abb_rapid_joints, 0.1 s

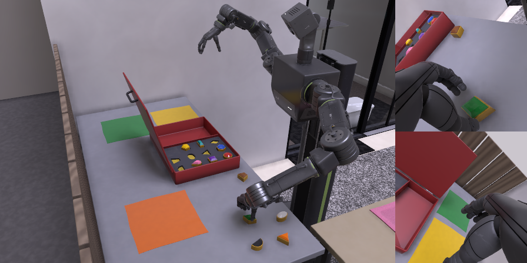R joints 46 109 -8 122 -73 82 -152, 352 -380 438, 0 0 -100, 100 0 0, 81, tips 13 -10 103, 18 89 104, 3 89 105, -11 90 102, -24 88 86. L joints 87 69 -119 82 137 -60 -104, 435 370 43, 0 0 -100, 6 100 0, 44, tips 12 -11 105, 20 -68 105, 6 -68 105, -8 -34 55, -18 -33 50. Torso joints 729. Base. Camera 860 1223 951, -22 -83 -51, -96 27 -2
T_ROB_R: MoveAbsJ [46.2,109.1,-7.8,121.6,-72.7,81.9,-152.5], vmax, fine, tool0;
T_ROB_R: g_MoveTo 80.6;
T_ROB_R: Set_thumb [12.5,-10.3,103.3];
T_ROB_R: Set_index [17.8,89.0,104.3];
T_ROB_R: Set_middle [3.3,89.5,105.3];
T_ROB_R: Set_ring [-10.5,89.9,102.2];
T_ROB_R: Set_little [-23.7,87.8,85.8];
T_ROB_L: MoveAbsJ [87.0,69.1,-118.9,81.6,137.1,-60.4,-104.4], vmax, fine, tool0;
T_ROB_L: g_MoveTo 44.4;
T_ROB_L: Set_thumb [12.1,-10.9,104.7];
T_ROB_L: Set_index [19.6,-67.8,105.3];
T_ROB_L: Set_middle [5.6,-68.1,105.2];
T_ROB_L: Set_ring [-7.8,-33.6,55.1];
T_ROB_L: Set_little [-18.0,-32.8,49.9];
Set_torso [729.2];
Set_base [0.0,0.0,0.0];

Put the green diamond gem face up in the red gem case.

T_ROB_R: MoveAbsJ [46.3,109.2,-7.9,121.6,-72.7,81.9,-152.5], vmax, fine, tool0;
T_ROB_L: MoveAbsJ [82.9,67.2,-118.2,78.9,138.9,-58.6,-107.7], vmax, fine, tool0;
T_ROB_L: g_MoveTo 44.3;
T_ROB_L: Set_thumb [12.2,-11.5,104.7];
T_ROB_L: Set_index [19.6,-67.1,105.3];
T_ROB_L: Set_middle [5.6,-68.2,105.3];
T_ROB_L: Set_ring [-7.9,-33.8,54.3];
T_ROB_L: Set_little [-17.9,-32.8,50.0];
